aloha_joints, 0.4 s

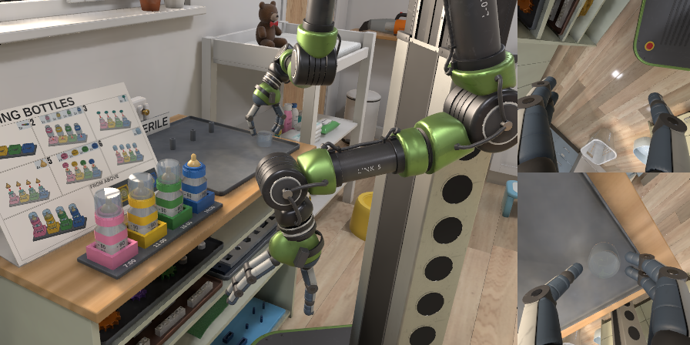R joints 94 1 86 38 -99 73, 124 -584 55, 0 0 -100, -97 -26 0, 61, tips 0 -39 146, 12 38 147, -12 38 146. L joints 0 -29 107 0 -100 0, 257 219 23, 30 0 -95, -95 0 -30, 126, tips 0 75 145, 12 -74 147, -12 -74 147. Torso joints 689. Base. Camera 429 911 592, -18 -89 -41, -98 17 5
[-0.006, -0.511, 1.873, 0.003, -1.751, 0.002, 1.00, 0.000, 0.075, 0.145, 0.012, -0.074, 0.147, -0.012, -0.074, 0.147, 1.638, 0.013, 1.498, 0.666, -1.733, 1.275, 0.48, 0.000, -0.039, 0.146, 0.012, 0.038, 0.147, -0.012, 0.038, 0.146, 0.689, 0.000, 0.000, 0.000]

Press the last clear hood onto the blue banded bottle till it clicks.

[-0.006, -0.511, 1.873, 0.003, -1.751, 0.002, 1.00, 0.000, 0.075, 0.145, 0.012, -0.074, 0.147, -0.012, -0.074, 0.147, 1.637, 0.025, 1.427, 0.661, -1.685, 1.240, 0.36, 0.000, -0.031, 0.146, 0.012, 0.030, 0.147, -0.012, 0.030, 0.146, 0.689, 0.000, 0.000, 0.000]
